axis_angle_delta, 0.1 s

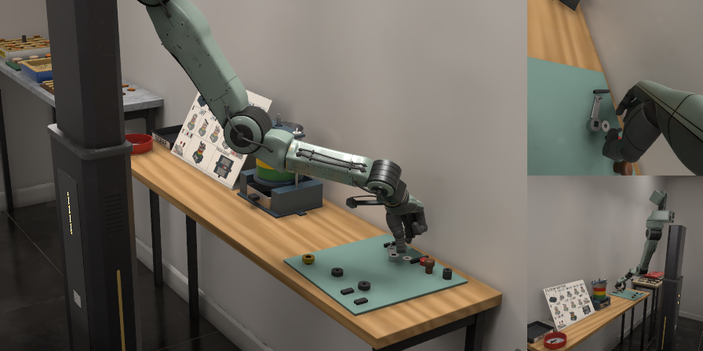R 558 -375 41, 15 -20 -97, 81 58 1, 19, tips 22 30 129, 23 83 130, 8 53 90, -14 49 80. Base. Camera -798 -1855 966, 50 79 -35, 85 -53 0

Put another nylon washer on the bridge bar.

position: 0.4 0.0 -0.4; rotation: -0.67 -0.67 0.32 0.2; gripper: 1.9; thumb: 0.0 0.0 0.0; index: 0.0 0.0 0.0; middle: 0.0 -0.1 0.0; ring: 0.0 0.0 0.0
base: 0.0 0.0 0.0
